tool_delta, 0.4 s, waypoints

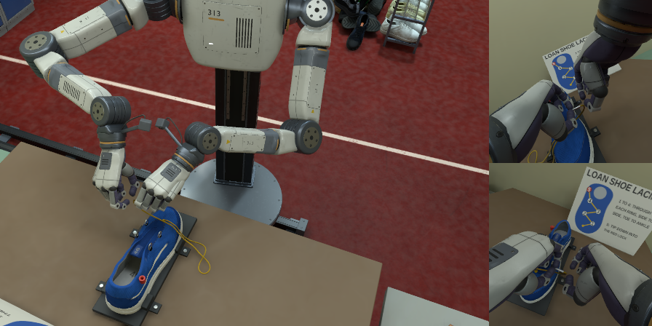R -239 944 681, 34 93 -13, -36 0 -93, 4, tips 17 33 106, 18 61 107, 6 43 74, -10 40 67, -21 39 60. L -208 947 664, -46 85 -26, 37 45 81, 0, tips 17 -38 106, 19 -52 108, 7 -44 66, -10 -42 59, -21 -41 53. Base. Camera 1945, 3 76 65, 100 -4 0

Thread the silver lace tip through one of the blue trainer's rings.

R513500514498490505499t500500500i500500500m500500500r500500500l500500500 L499500500t500498499i501503498m500500500r500500500l501501500 B500500500
